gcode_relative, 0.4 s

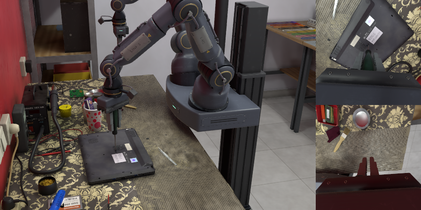R 341 -378 233, 0 0 -100, 0 -100 0, 8. L 456 253 131, 0 0 -100, 80 60 0, 26. Base. Camera 588 1452 747, -22 -89 -41, -97 23 1

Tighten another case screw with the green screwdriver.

T1 G91 G1 X0.0 Y0.0 Z0.0 A0.0 B0.0 C0.0 S8.8
T2 G91 G1 X0.1 Y-0.1 Z-5.0 A0.0 B0.1 C-5.1 S0.0
